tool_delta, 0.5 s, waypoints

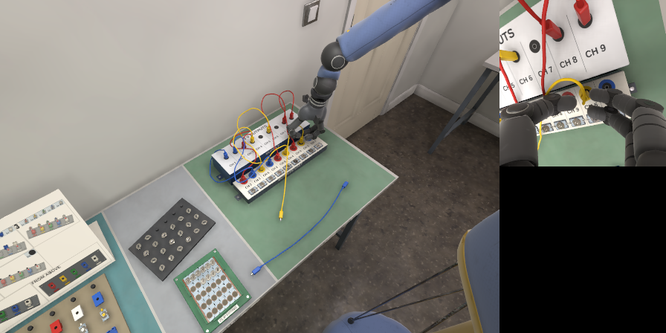R 183 847 812, -20 98 0, 95 19 24, 17, tips 0 -21 158, 15 19 160, -15 18 160. Base. Camera 921, -3 79 62, 100 4 0

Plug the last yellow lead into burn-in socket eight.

R501498498497495507497t500503501i500497500m500498500 B500500500
